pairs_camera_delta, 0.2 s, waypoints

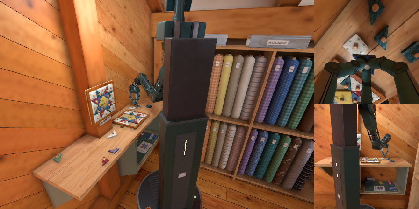R -201 -28 1378, 0 91 42, 99 6 -11, 8, tips 0 -12 151, 12 7 151, -10 6 151. Base. Camera 635, 1 -91 -42

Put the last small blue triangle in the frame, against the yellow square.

position x=-7 y=+13 z=-28 rotation rx=-0.2 ry=-8.7 rz=-4.0 grip=-8 thumb thumb_x=+0 thumb_y=+11 thumb_z=-6 index index_x=-15 index_y=-8 index_z=-9 middle middle_x=+14 middle_y=-8 middle_z=-9 | base forward=+0 left=+0 turn_left=+0.0
